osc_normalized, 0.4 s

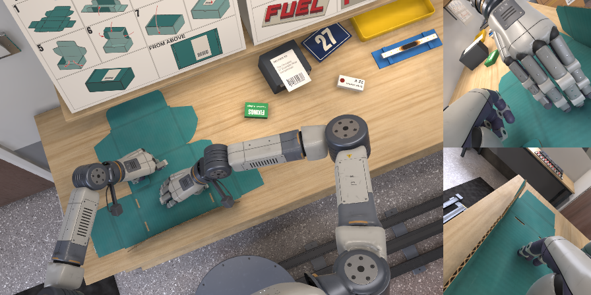R 438 -10 14, 2 3 -100, 6 100 3, 96, tips 16 -15 121, 21 106 124, 4 109 124, -13 107 122, -28 104 102. L 546 47 16, 0 -15 -99, 5 99 -15, 25, tips 18 -19 106, 17 -75 108, 6 -44 74, -10 -40 66, -22 -40 60. Base. Camera 220 -25 1332, 22 -11 -97, -48 -87 -1

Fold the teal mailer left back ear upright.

[0.000, 0.000, -0.008, 0.000, 0.000, 0.000, -0.92, -0.002, -0.008, -0.008, 0.000, 0.000, 0.000, 0.000, -0.014, -0.001, 0.000, 0.000, 0.000, 0.000, 0.000, 0.000, 0.006, 0.054, 0.080, 0.000, 0.000, 0.000, 0.49, 0.006, -0.002, -0.004, 0.000, 0.000, 0.000, 0.000, 0.000, 0.000, 0.000, 0.000, 0.000, 0.000, 0.000, 0.000, 0.000, 0.000, 0.000]
